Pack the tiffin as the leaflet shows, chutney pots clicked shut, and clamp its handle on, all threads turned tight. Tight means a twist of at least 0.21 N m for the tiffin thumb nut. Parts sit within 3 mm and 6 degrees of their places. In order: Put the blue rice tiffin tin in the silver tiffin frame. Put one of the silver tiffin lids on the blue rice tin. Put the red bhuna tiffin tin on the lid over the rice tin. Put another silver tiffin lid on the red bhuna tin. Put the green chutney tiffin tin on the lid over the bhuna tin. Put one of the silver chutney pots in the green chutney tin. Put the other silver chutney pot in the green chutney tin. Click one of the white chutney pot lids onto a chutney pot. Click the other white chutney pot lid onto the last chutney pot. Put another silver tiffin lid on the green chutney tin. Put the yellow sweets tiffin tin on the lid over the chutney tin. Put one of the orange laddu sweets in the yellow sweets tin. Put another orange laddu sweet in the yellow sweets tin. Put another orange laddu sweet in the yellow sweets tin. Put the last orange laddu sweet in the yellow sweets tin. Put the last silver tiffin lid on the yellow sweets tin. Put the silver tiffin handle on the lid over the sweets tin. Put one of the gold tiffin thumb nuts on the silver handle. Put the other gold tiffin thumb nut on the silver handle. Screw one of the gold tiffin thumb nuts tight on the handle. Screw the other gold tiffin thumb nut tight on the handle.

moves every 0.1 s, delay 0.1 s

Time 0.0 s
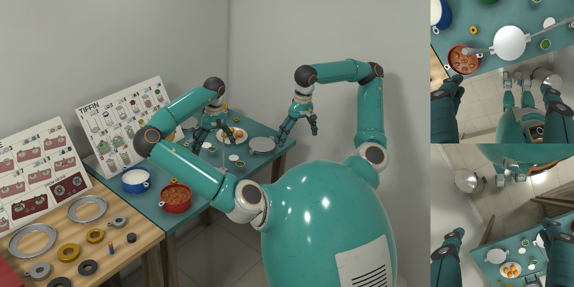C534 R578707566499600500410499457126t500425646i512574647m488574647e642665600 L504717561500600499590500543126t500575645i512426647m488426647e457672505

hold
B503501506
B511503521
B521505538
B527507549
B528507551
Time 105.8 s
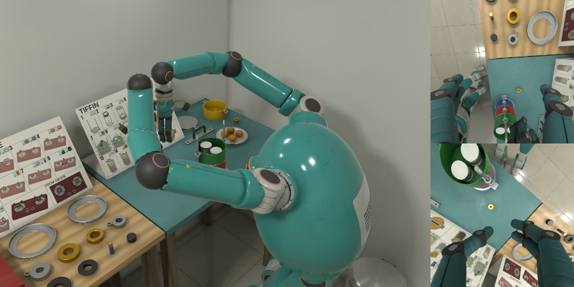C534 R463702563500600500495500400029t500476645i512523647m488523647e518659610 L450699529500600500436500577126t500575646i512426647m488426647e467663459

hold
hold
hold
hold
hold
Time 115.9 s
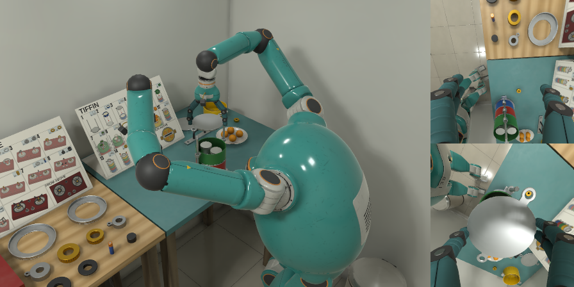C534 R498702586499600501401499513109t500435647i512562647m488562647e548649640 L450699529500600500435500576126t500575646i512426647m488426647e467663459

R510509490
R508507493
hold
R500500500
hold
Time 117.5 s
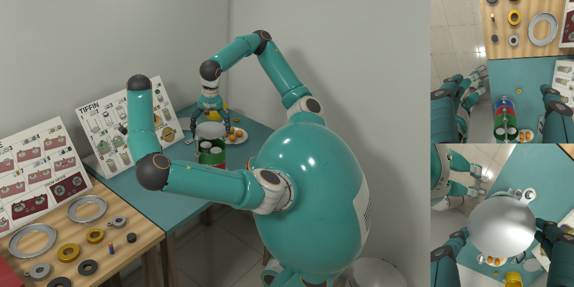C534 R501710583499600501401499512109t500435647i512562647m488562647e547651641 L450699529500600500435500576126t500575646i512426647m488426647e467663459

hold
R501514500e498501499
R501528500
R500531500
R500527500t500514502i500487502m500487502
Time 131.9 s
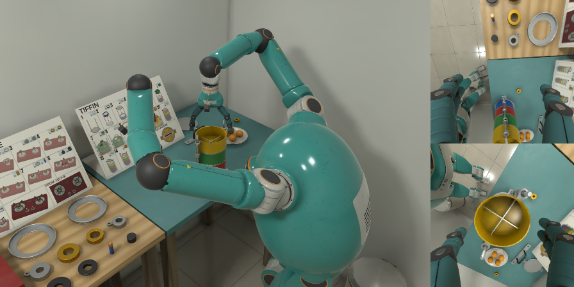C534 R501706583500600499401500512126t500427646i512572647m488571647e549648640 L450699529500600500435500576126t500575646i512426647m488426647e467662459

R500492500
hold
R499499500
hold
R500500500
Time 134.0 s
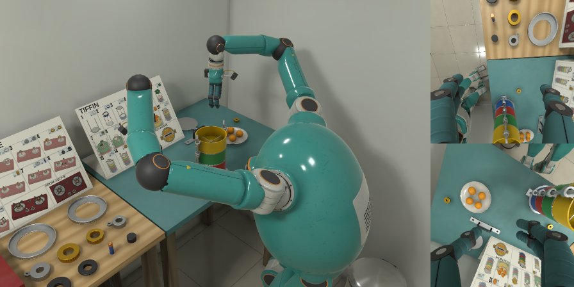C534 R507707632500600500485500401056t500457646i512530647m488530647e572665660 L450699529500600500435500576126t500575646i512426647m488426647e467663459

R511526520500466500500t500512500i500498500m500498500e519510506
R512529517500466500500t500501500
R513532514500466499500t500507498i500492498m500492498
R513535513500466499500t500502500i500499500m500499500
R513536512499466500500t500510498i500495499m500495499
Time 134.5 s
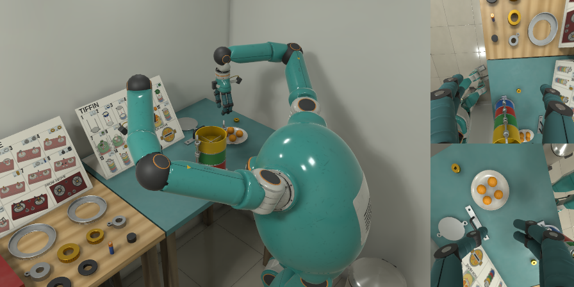C534 R513723642500600501548500413040t500468645i512525646m488525646e582672664 L450699529500600500435500576126t500575646i512426647m488426647e467663459

R514536512499466500500t500501501i500503501m500503501
R515536512500466500500t500501501
R514535512500466500500
R513534511500467500500
R511530510500471500500
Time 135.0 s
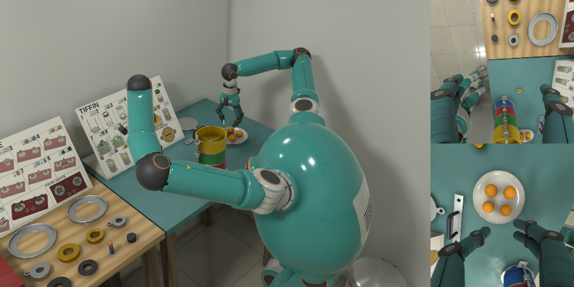C534 R521743649500600500592500460038t500471646i512527647m488527647e592677665 L450699529500600500435500576126t500575646i512426647m488426647e467663459

R507518506500482500500
R503507502500493500500
R501502500500498500500
hold
hold
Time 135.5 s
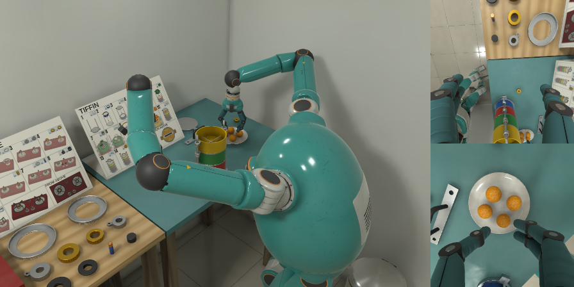C534 R523750651500600500598500482038t500471646i512527647m488527647e595679665 L450699529500600500435500576126t500575646i512426647m488426647e467663459

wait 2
R500509499
R501519499
R501523499499500500500
R500523499e495502501
R500518500
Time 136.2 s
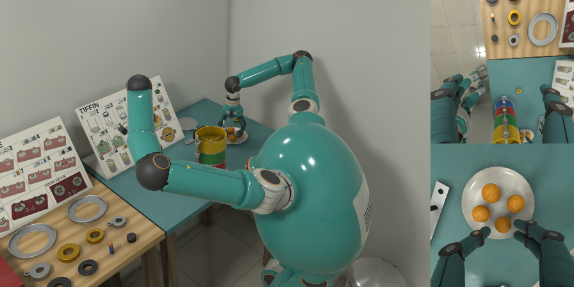C534 R524758651500600500598500482038t500471646i512527647m488527647e594681666 L450699529500600500435500576126t500575646i512426647m488426647e467663459

R500511500
R501506500
R500502500
hold
hold
Rt500505500i500496500m500496500
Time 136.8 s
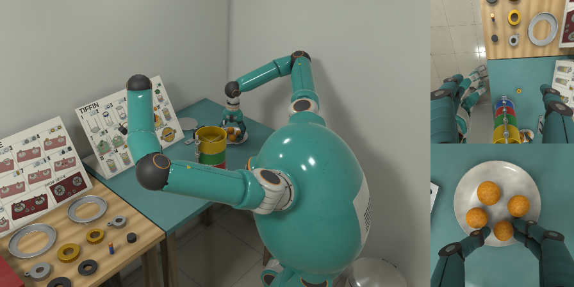C534 R523763651500600500598500482038t500471646i512527647m488527647e592681666 L450699529500600500435500576126t500575646i512426647m488426647e467663459

Rt500506500i500495500m500495500
Rt500506500i500495500m500495500
Rt500501500i500499500m500499500
Rt500504498i500497499m500497499
Rt500505498i500496499m500496499
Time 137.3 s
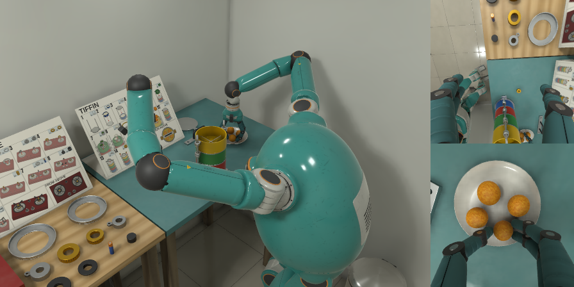C534 R523763651500600500598500482030t500476646i512523647m488523647e592681666 L450699529500600500435500576126t500575646i512426647m488426647e467663459

Rt500506498
Rm500496499
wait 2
R499486498
R498472494
R494462484500501500500
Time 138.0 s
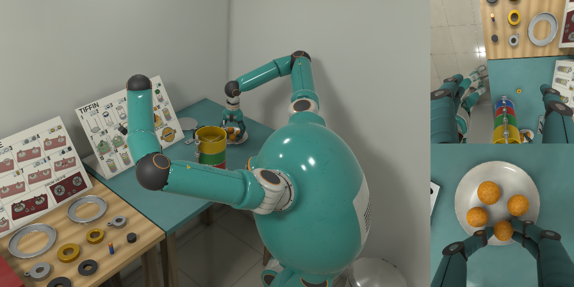C534 R523760650500600500598500482027t500478645i512523646m488522646e593681666 L450699529500600500435500576126t500575646i512426647m488426647e467663459

R490457474
R487454469500501500500
R487454468
R487454468500501499500
R487454468500501499500e473485495
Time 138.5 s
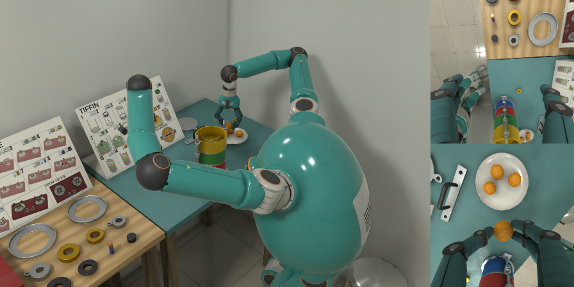C534 R518737637499600500598501480027t500478645i512522646m488522646e587676665 L450699529500600500435500576126t500575646i512426647m488426647e467663459

R487455468500501500500e472482492
R487454467500501500500
R488454467
R487456467500501500500
R485464462500502500500
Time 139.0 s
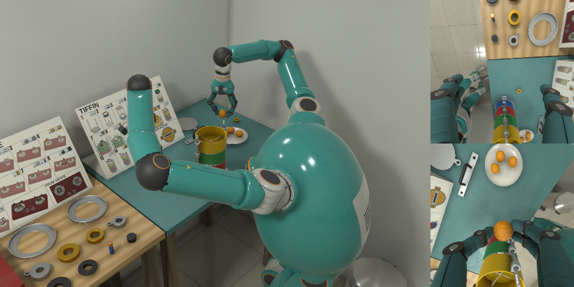C534 R512711618500600500598500479027t500478645i512523646m488522646e571667660 L450699529500600500435500576126t500575646i512426647m488426647e467663459

R484477456e463481478
R482497453e463487478
R483515454499501500500e465495480
R488527466
R494530482
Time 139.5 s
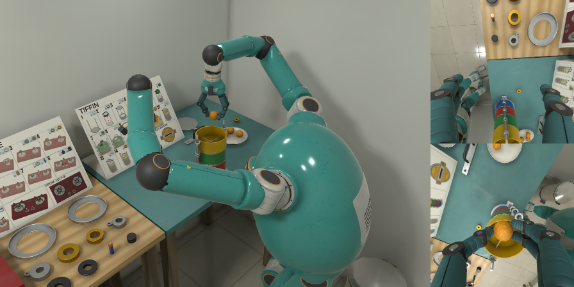C534 R502703595500600500597500477027t500478645i512523646m488522646e550659649 L450699529500600500435500576126t500575646i512426647m488426647e467663459

R498521493
R500510498
hold
hold
R500500501
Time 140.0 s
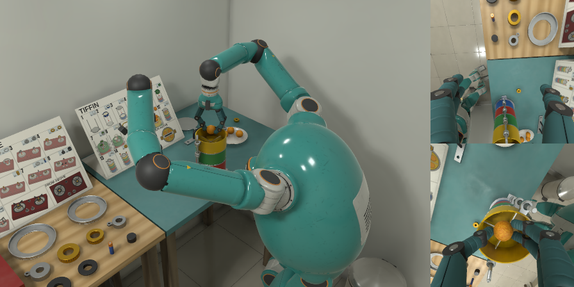C534 R501712589500600500597500476027t500478645i512523646m488522646e545662648 L450699529500600500436500576126t500575646i512426647m488426647e467663459

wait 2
R500500500
Rt500503499
R499503501501501500500t500502500i500497499m500497499
R499506502i500498499
R500508502m500498500
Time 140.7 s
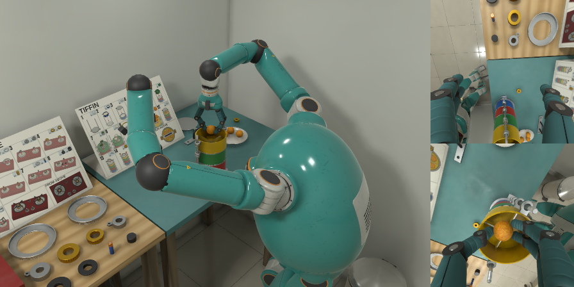C534 R501713590500600500597500476028t500478645i512522646m488522646e545663648 L450699529500600500435500576126t500575646i512426647m488426647e467663459

R500507501i500499500
R500504500t500502499m500499500
hold
hold
Rt500502500
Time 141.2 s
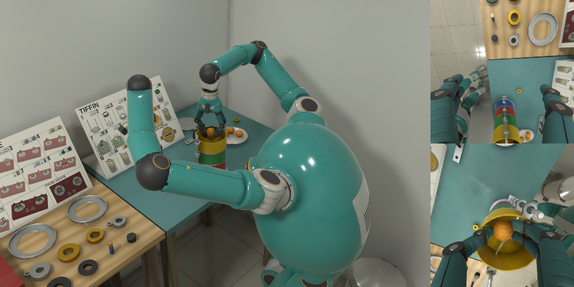C534 R500716590500600501597500476028t500477645i512523646m488523647e545664649 L450699529500600500435500576126t500575646i512426647m488426647e467663459

Rt500501500
Ri500499500m500499500
Rt500499500i500501500m500501500
Rt500498500i500502500m500502500
hold
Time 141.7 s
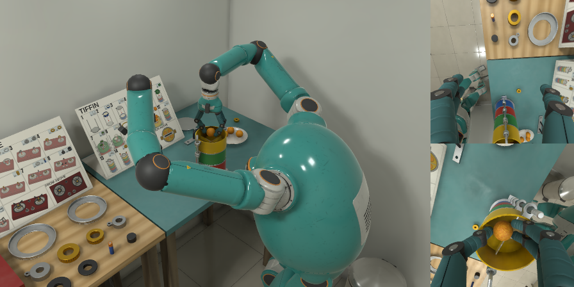C534 R500716590500600500597500476030t500476646i512523647m488523647e545664649 L450699529500600500435500576126t500575646i512426647m488426647e467663459

hold
hold
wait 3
R499501500500501500500t500509500i500492500m500491500
R499501501500503500500t500512500i500488500m500488500
R500501501500503500500t500512500i500488500m500487500
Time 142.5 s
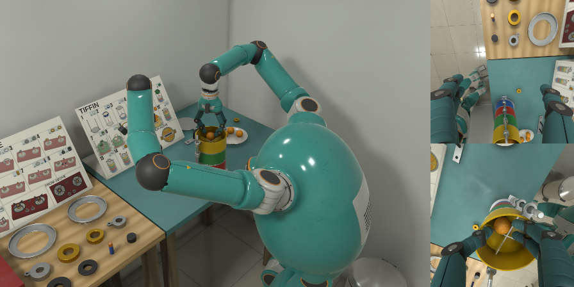C534 R500716590500600500597500475030t500476646i512523647m488523647e545664649 L450699529500600500435500576126t500575646i512426647m488426647e467663459

R500501501500503500500t500502499i500498499m500498499
R500501500500503500500t500502499i500498499m500498499
R499500500499503500500t500501500i500499500m500499500
Rt500503500m500497500
R500500501i500498500
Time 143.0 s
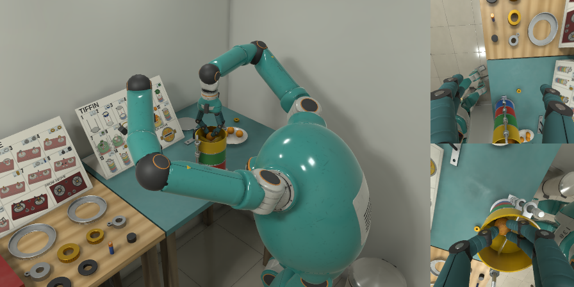C534 R500716591500600500595500469010t500486645i512514646m488513646e545664649 L450699529500600500435500576126t500575646i512426647m488426647e467663459

R501500503
R501500504
hold
hold
hold
